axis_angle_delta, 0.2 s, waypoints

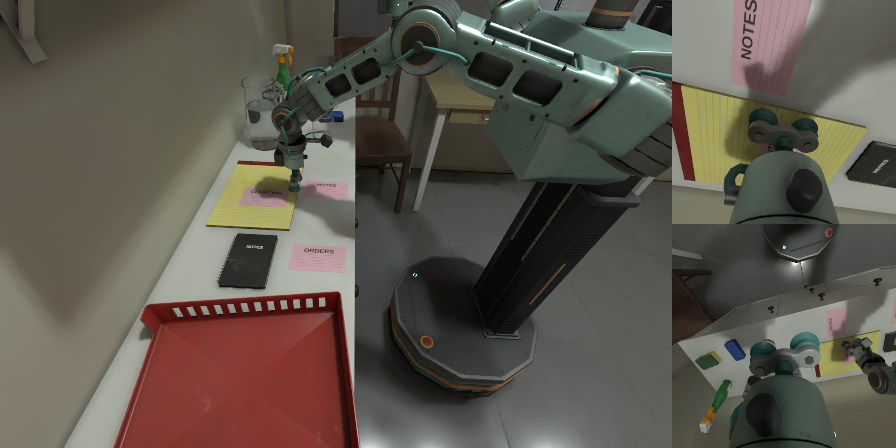R 408 -214 345, 0 0 -100, 0 100 0, 40. L 644 10 46, 0 1 -100, 0 100 1, 40. Camera 515 681 545, 2 -72 -69, -100 -5 3

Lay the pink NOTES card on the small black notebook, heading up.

right position: 0.0 0.0 0.0
left position: -4.5 -2.0 0.2; rotation: 0.05 0.99 -0.10 0.4
